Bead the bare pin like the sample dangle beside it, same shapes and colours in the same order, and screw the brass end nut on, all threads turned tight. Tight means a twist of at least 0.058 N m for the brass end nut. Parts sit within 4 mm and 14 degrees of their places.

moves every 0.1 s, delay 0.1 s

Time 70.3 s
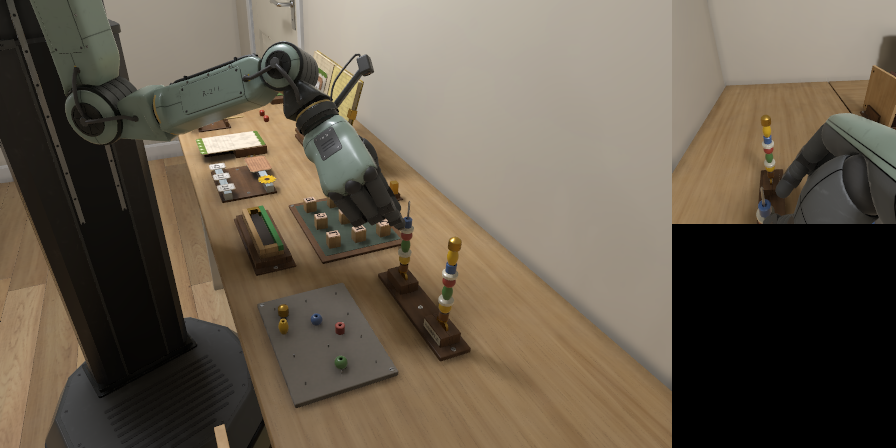C533 R516595410559581501502500400009t520536649i521577650m508551588r487548579e398573459

R465508478500489500500
R470512477500488500500
R473513477500488500500
R473513477499489500500
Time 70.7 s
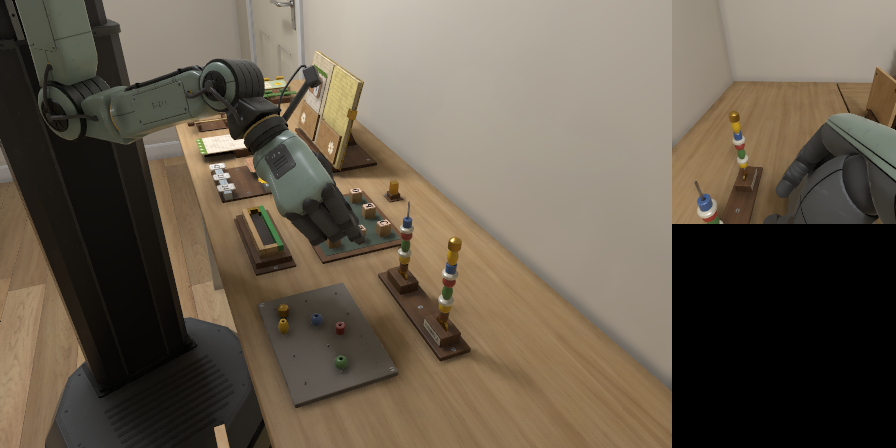C533 R501598402557581511518501402009t520536649i521577650m508552590r487548579e385573464

R473512477499489499500
R472513478500488500500
R473513478500488500500
R474512477499488500500
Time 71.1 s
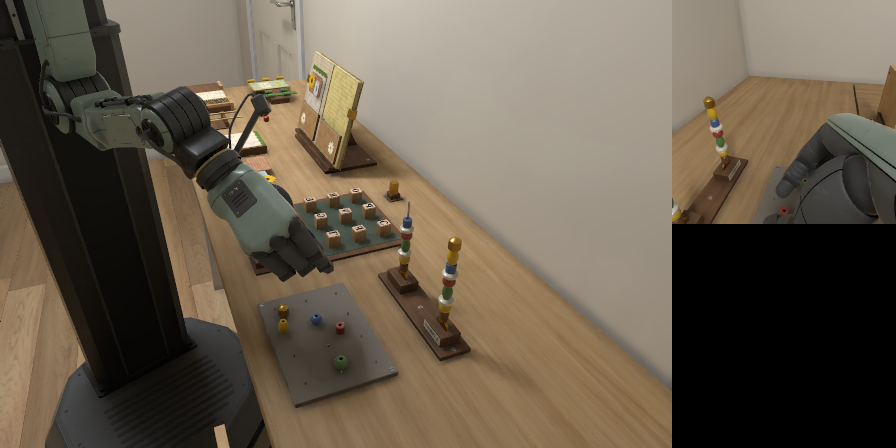C533 R489603392555581521536500407009t520536649i521577650m508552590r487548579e384573469

R473513476499487501500
R471514475500486501500
R471513476500487500500
R476511480500490500500
